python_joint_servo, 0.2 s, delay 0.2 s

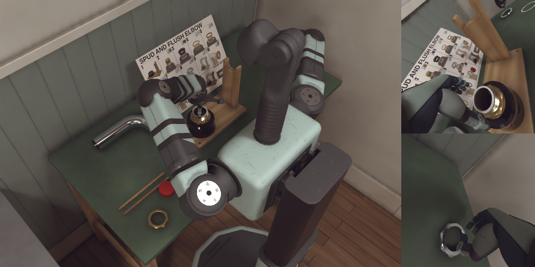R joints 104 61 7 52 13 -7 -17, 436 -720 834, -1 0 -100, 57 -82 -1, 6, tips 14 26 91, 15 53 92, 5 36 62, -8 34 55. L joints 114 -13 57 91 36 11 -23, 458 -164 928, -1 0 -100, -77 64 0, 76, tips 13 5 105, 18 -84 105, 3 -84 105, -10 -84 102. Torso joints 755. Base. Camera -239 533 2013, 43 -44 -79, -72 -70 0
right.servo_j([1.819, 1.070, 0.114, 0.904, 0.228, -0.130, -0.297])
right.gripper.move(0.006)
right.move_thumb(0.014, 0.026, 0.091)
right.move_index(0.015, 0.053, 0.092)
right.move_middle(0.005, 0.036, 0.062)
right.move_ring(-0.008, 0.034, 0.055)
left.servo_j([1.989, -0.221, 0.998, 1.591, 0.627, 0.197, -0.406])
left.gripper.move(0.076)
left.move_thumb(0.013, 0.005, 0.105)
left.move_index(0.018, -0.084, 0.105)
left.move_middle(0.003, -0.084, 0.105)
left.move_ring(-0.010, -0.084, 0.102)
torso.move(0.755)
base.move(0.000, 0.000, 0.000)

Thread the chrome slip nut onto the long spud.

right.servo_j([1.810, 1.069, 0.118, 0.899, 0.220, -0.127, -0.296])
right.gripper.move(0.007)
right.move_thumb(0.014, 0.025, 0.091)
left.servo_j([2.057, 0.019, 0.953, 1.809, 0.589, 0.237, -0.458])
left.move_ring(-0.010, -0.083, 0.102)
